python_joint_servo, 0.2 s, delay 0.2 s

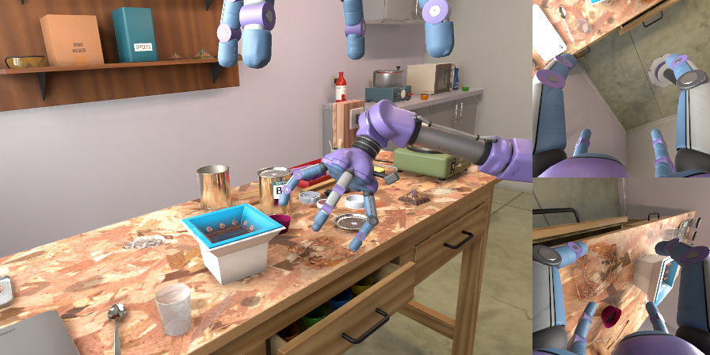R joints 27 27 80 82 -90 28, 747 -352 76, 53 45 -72, 85 -21 49, 158, tips 0 -88 179, 89 0 178, 0 89 178, -89 0 178. L joints 102 -18 13 68 -153 150, 737 25 430, 0 0 -100, -39 -92 0, 195, tips 0 110 179, 110 0 179, 0 -110 179, -110 0 179. Camera 729 423 421, 16 -94 -30, -99 -15 -5
right.servo_j([0.471, 0.468, 1.392, 1.437, -1.578, 0.480])
right.gripper.move(0.158)
right.move_thumb(0.000, -0.088, 0.179)
right.move_index(0.089, 0.000, 0.178)
right.move_middle(0.000, 0.089, 0.178)
right.move_ring(-0.089, 0.000, 0.178)
left.servo_j([1.776, -0.309, 0.234, 1.184, -2.663, 2.616])
left.gripper.move(0.195)
left.move_thumb(0.000, 0.110, 0.179)
left.move_index(0.110, 0.000, 0.179)
left.move_middle(0.000, -0.110, 0.179)
left.move_ring(-0.110, 0.000, 0.179)

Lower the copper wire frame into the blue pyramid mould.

right.servo_j([0.470, 0.442, 1.348, 1.403, -1.537, 0.430])
right.gripper.move(0.143)
right.move_thumb(0.000, -0.075, 0.179)
right.move_index(0.076, 0.000, 0.178)
right.move_middle(0.000, 0.076, 0.178)
right.move_ring(-0.076, 0.000, 0.178)
left.servo_j([1.799, -0.308, 0.191, 1.145, -2.608, 2.568])
